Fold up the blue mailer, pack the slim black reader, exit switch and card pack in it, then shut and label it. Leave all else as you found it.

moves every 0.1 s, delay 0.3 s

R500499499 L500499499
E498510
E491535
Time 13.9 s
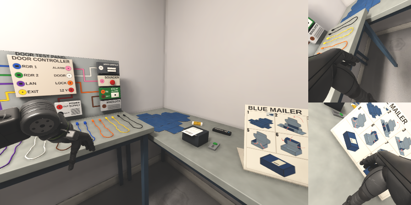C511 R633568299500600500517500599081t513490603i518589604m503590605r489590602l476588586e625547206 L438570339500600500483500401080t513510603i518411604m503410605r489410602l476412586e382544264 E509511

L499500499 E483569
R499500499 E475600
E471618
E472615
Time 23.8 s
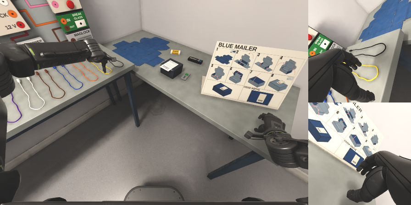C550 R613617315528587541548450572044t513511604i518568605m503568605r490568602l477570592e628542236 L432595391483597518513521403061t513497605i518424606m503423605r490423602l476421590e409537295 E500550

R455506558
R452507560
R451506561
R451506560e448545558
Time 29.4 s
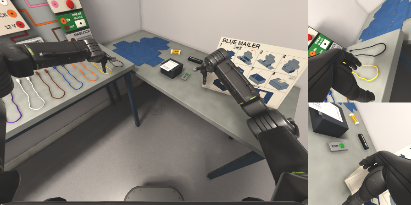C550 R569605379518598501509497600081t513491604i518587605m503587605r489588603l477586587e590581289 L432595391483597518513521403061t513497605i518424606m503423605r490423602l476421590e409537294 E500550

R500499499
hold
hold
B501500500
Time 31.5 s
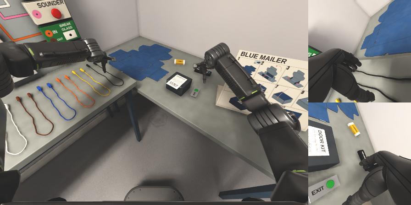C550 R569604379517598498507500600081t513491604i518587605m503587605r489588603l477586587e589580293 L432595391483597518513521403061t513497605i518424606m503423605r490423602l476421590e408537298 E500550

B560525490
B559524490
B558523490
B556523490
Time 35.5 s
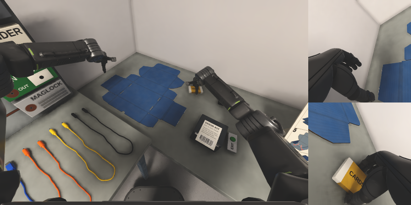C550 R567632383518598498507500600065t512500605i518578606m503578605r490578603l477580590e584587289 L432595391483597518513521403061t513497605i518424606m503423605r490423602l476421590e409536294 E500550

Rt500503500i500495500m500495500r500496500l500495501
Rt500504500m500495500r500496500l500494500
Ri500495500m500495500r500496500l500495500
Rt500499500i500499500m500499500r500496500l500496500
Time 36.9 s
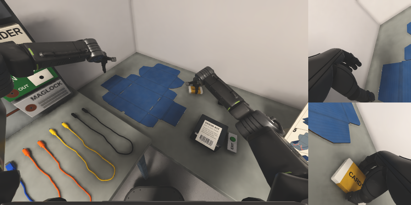C550 R567632383518598498507500600049t513507605i518569605m503569605r489567602l477564592e584588289 L432595391483597518513521403061t513497605i518424606m503423605r490423602l476421590e409536294 E500550

R500502499
R501499499
R501493499
R501478499
R500456499
R504449488501501500500
R512458470e533490485
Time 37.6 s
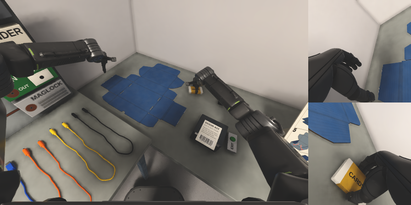C550 R567632383518598498507500600049t513507605i518569605m503569605r489566602l477564592e585587289 L432595391483597518513521403061t513497605i518424606m503423605r490423602l476421590e409537294 E500550

R522476451500502500500e550489471
R528489439500502500500e561483460
R530497432e563475454
R531500429499503501500e558475449
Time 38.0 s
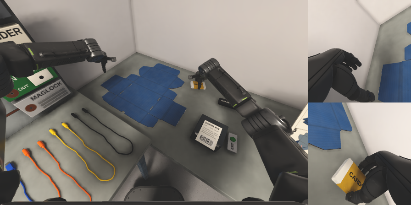C550 R569618378518598499508499600049t513507605i518569605m503569605r489565602l477564592e594584285 L432595391483597518513521403061t513497605i518424606m503423605r490423602l476421590e409536294 E500550

R530502428e550476447
R530501428498503501500
R530500429
R530500429499503500500
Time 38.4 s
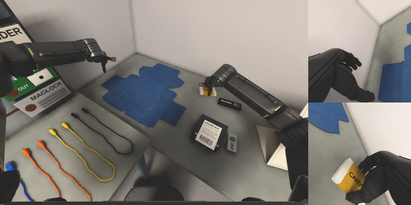C550 R578617358518598500510498599049t513507605i518569605m503569605r489565602l477564592e613576270 L432595391483597518513521403061t513497605i518424606m503423605r490423602l476421590e408536294 E500550

R525500440
R516500460
hold
hold
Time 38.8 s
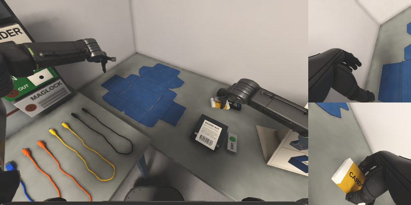C550 R588617336517598499513499599049t513507605i518569605m503569605r489565602l477564592e624567251 L432595391483597518513521403061t513497605i518424606m503423605r490423602l476421590e408537295 E500550

hold
hold
R500521498499500500500
R500540498
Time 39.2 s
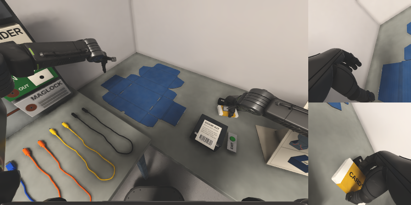C550 R590617330517598498514499599049t513507605i518569605m503569605r489565602l477564592e626564247 L432595391483597518513521403061t513497605i518424606m503423605r490423602l476421590e409537295 E500550

R499547499
R499538499
R500522499
hold
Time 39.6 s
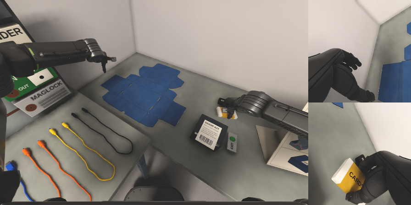C550 R591624329517598497514500599049t513507605i518569605m503569605r489565602l477564592e625568248 L432595391483597518513521403061t513497605i518424606m503423605r490423602l476421590e409537295 E500550

hold
hold
hold
Rt500515499i499492500m500495499r500500501 L494516499
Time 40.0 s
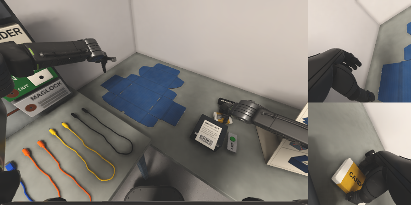C550 R591632329517598497514500599049t513507605i518569605m503569605r489565602l477564592e624570248 L432595391483597518513521403061t513497605i518424606m503423605r490423602l476421590e408537295 E500550

R499498499t500505500i500497500m500498500r500500501 L488533498
Rt500499500i500501500m500501500r500501500 L482547498
R499496499t500499500i500501500m500501500r500502500l500502500 L480551498e495534502
R499487499t500498500i500502500m500502500r500503500l500503500 L479552498
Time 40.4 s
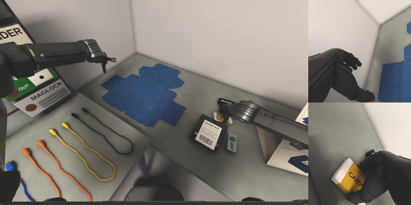C550 R591632329517598497514500599050t513507605i518569606m503569606r489565602l477564592e624570248 L430599391483597518513521403061t513497605i518424606m503423605r490423602l476421590e408539295 E500550

R499476500t500498500i500502500m500502500r500503500l500504500 L480550497
R495463503501499501500t500495500i500506500m500506500r500507500l500507500 L486537497
R487457507501497501500t500497500i500505500r500509500l500508500
R472466517503493501500l500507499
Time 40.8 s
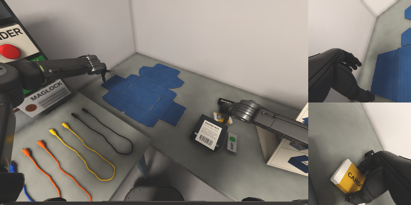C550 R590629329517598497514500599054t513505605i518571605m503571606r489568602l477567592e625569248 L424615391483597518513521403061t513497605i518424606m503423605r490423602l476421590e407549295 E500550

R457481527504489501500 L499501499
R445494535505487501500l500503499e478526542
R440500539506486502500
R439502540506485502500
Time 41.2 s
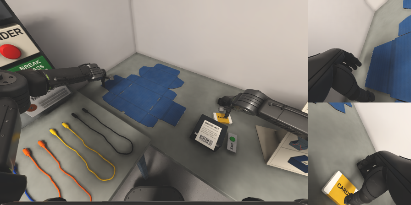C550 R584618334516599501508498600062t513502605i518576605m503577606r489576602l477575592e623570252 L422621391483597519513521403061t513497605i518424606m503423605r490423602l476421590e406553296 E500550

R439502539507485502500
R439502539507485502500
R438502539507485502500
R438502539507485502500
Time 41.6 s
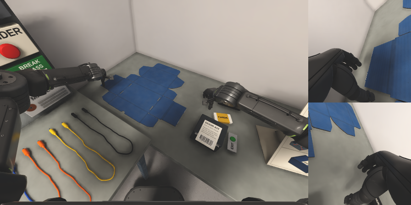C550 R565618347514599509492492599062t513502605i518576605m503577606r489577602l477578591e615577266 L422620391483597518513521403061t513497605i518424606m503423605r490423602l476421590e406552295 E500550

R438503539506485502500
R439503539507485502500
R442503537507486502500e456506532
R458502527505490501500
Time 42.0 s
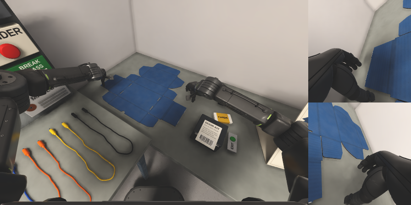C550 R545619360510598517477486596062t513502605i518576605m503577606r489577602l477578591e602584278 L423620391483597518513521403061t513497605i518424606m503423605r490423602l476421590e406552295 E500550

hold
R492500505
hold
hold
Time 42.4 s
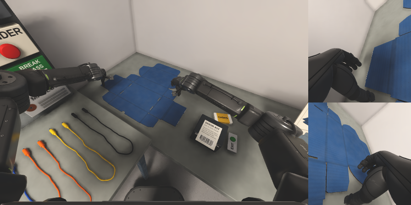C550 R531620370506597523465481592062t513502605i518576605m503577606r489577602l477578590e591585287 L423621390483597518513521403061t513497605i518424606m503423605r490423602l476421590e407552295 E500550

hold
hold
R500502499 L500502499
R499516498501499500500 L502516499
R499531497 L504530498
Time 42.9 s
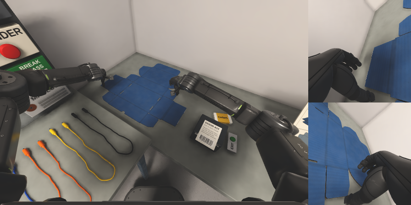C550 R530620371506597524465480591062t513502605i518576605m503577606r489577602l477578590e591585287 L423621390483597518513521403061t513497605i518424606m503423605r490423602l476421590e407552295 E500550

R498535497 L504535498
R498529498 L504528499500499500500
R499517498 L502517499
R500509498
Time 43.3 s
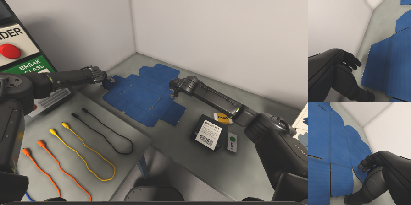C550 R530628371506597524464480591062t513502605i518576605m503577606r489577602l477578590e590588286 L423628390483597518513521403061t513497605i518424606m503423605r490423602l476421590e408557296 E500550

Rt500501500 L501505498
R500504500 L500504499t501502500
R500503501t501499500 L500503500
Rt502498500 Lt502504500
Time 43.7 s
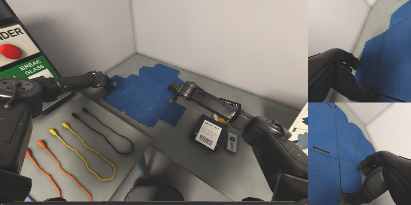C550 R529631371506597524464479591061t511503605i518576605m503577606r489577602l477578590e588590286 L424631391483597518514521403059t512496605i518424606m503423605r490423602l476421590e410560298 E500550

Lt502504499
R501503500
Rt503499500 Lt503504499
Lt503504500
R499502499 L502502500t503504500
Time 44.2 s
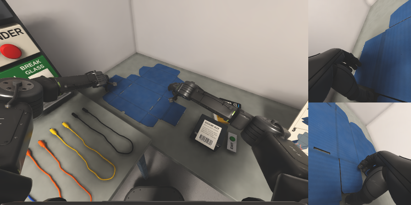C550 R529631371506597524464480591062t511502604i518576605m503577606r489577602l477578590e588590286 L424631391483597518514520403060t511496604i518424606m503423605r490423602l476421590e410560297 E500550

R496501499501501501500 L505501501501501500500
R500501502t503498500 L510501493t504505500
R511501507 L516501479
R522501513t505499501 L522500464
R529501517t504501501 L526501456t505504500e479493487
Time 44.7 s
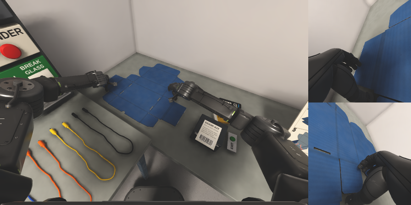C550 R528631371506597524464480591062t510502604i518576605m503577606r489577602l477578590e588590286 L425631391483597518513520403061t511498604i518424606m503423605r490423602l476421590e410559297 E500550

R532502520t500502501 L529501453
R532502521t499503500 L531501454
R530502522t498504500 L533501454t505504500
R529502523502500500500t497504500 L535501455
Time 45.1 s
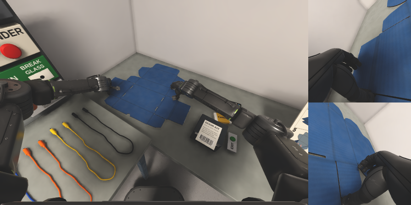C550 R536631375506597524465480591065t516499605i518576605m503577606r489577602l477578590e590588286 L432631379483597519513521403061t512498604i518424606m503423605r490423602l476421590e404557294 E500550

R527502523t497504500 L537501455e500500500
R526502523t497504500 L539501456t505504500
R523502522 L537501461
R518501519t497503500 L532502468
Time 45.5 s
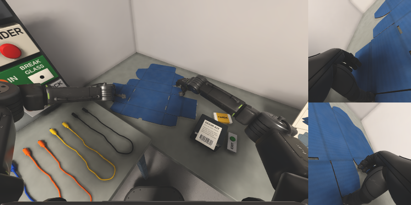C550 R544631382505597524465479591063t515501604i518576605m503577606r489577602l477578590e590586287 L442631365483597519513521403062t513498604i518424606m503423605r490423602l476421590e401557291 E500550

R514501515 L526502475t503502500
R511501512 L521502480
R508501509t498501501 L516502484
R506501506 L513502488t503503500
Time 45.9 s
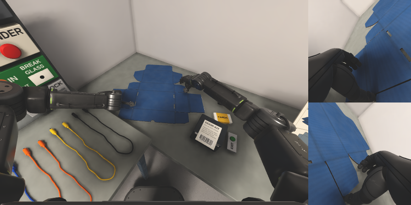C550 R550631389505597524465479591060t513504604i518576605m503577606r489577602l477578590e588584290 L452631355483597519513521403062t514498605i518424606m503423605r490423602l476421590e403558293 E500550

R504501504t499500501 L509502491
Rt499500500
R503499501 L502499496t503504500
R503494501 L500495497
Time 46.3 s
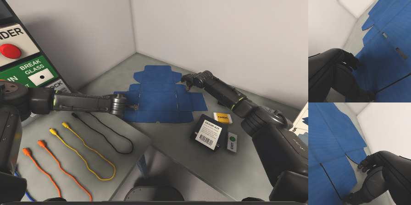C550 R552631391506597525465479591061t512503605i518576605m503577606r489577602l477578590e587583291 L457631351483597519513521403061t513497605i518424606m503423605r490423602l476421590e404559294 E500550

R503492501 L499493497
Rt500499500 L499493497t501502500
R501494499 Lt498498500
Rt501499500 Lt497497500
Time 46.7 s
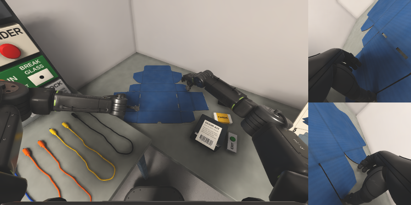C550 R553630391506597525465479591061t511503605i518576605m503577606r489577602l477578590e587582290 L457630349483597518513521403064t516500605i518424606m503423605r490423602l476421590e404558293 E500550

hold
hold
hold
hold
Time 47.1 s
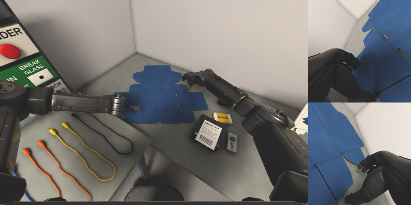C550 R553629391505597525465478591062t512502605i518576605m503577606r489577602l477578590e587582290 L457629349483597519513521403062t513498605i518424606m503423605r490423602l476421590e403558293 E500550

R499499499e499493504
Re501486506
Re503480507
Re503477508 Le503497502
Re502476508
Re500477508
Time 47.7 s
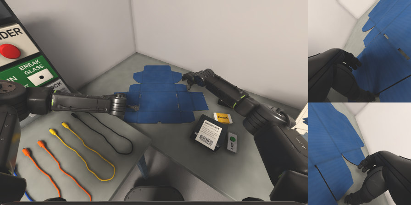C550 R553629392506597525465478591062t512502605i518576605m503577606r489577602l477578590e588579292 L457629349483597519513521403062t513498605i518424606m503423605r490423602l476421590e403558293 E500550

hold
hold
hold
hold
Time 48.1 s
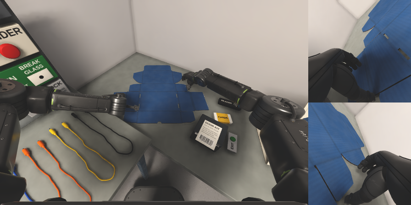C550 R553629392505597525465478591062t512502605i518576605m503577606r489577602l477578590e589571294 L457629349483597519513521403062t513498605i518424606m503423605r490423602l476421590e404557293 E500550

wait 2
Rt500498500i499503500m500493498r500498500
Rt500494500i497507500m500474488r500484496l501490502
Rt500490499i496511499m501464473r501464481l504467497
Rt501489498i496509498m502469463r502460461l506455478
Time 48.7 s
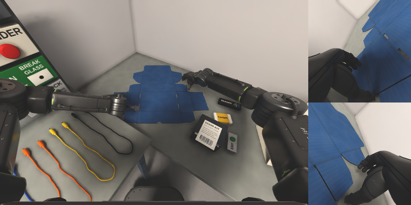C550 R553629392505597525465478591062t512502605i518577605m503575605r489577602l477578590e589571294 L457629349483597519513521403062t513498605i518424606m503423605r490423602l476421590e404557293 E500550

Rr502474459l504466462
Rt500496499l502486464
Rm500498494l500500479
Rm500500496r500501497l500501494
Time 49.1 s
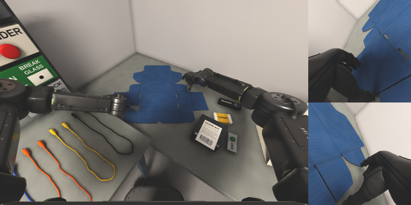C550 R553629392505597525465478591058t513491604i513586605m505537570r491534567l482533572e589571294 L457629349483597519513521403062t513498605i518424606m503423605r490423602l476421590e404557293 E500550

Ri500504499r500500499l500500498
R500494498t500504501i500497500l500500498 L500493499t500502500i500497500m500498500r500498500l500499500
R498477496499499500500t500508501i499491494 L499476499500501501500
R493463490498498500500t500511497i500488491 L501462500500504501500
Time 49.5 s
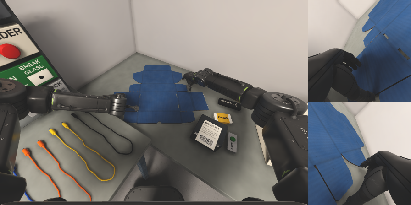C550 R553629392505597525465478591059t512489603i513585605m505536563r491534556l482532552e589571294 L457629349483597519513521403062t513498605i518424606m503423605r490423602l476421590e404557293 E500550

R481465475498495500500t500513491i500491489 L508464504499511502500
R470477460498493501500t500512487i501493489 L514476508499517503500
R461488450498491502500t500509489i500497494e519493489 L520486511498522503500e505487502
R457494446497490503500t500504494i500496497e516497489 L522491513498524504500e507488503
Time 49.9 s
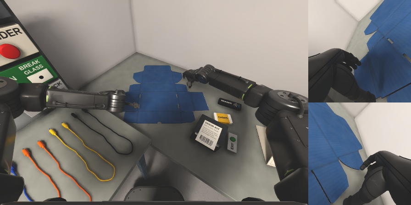C550 R551621389505597524463480591041t513502602i513573597m505537563r491533556l482533550e593567293 L457621349483597519509521403066t513500605i518421606m503422605r490421602l476420590e402552292 E500550

R455495444497489503500t500502499i500500499 L522492513498525503500e508488505
R455496443497489503500t500502501i500496499m500500499r500501499 L521492513499525503500
R455496443497490502500t500500499i500499500r500501500 L522493513499525503500
R455496443497490502500t500503499i500496499r500500499 L522493513499525503500
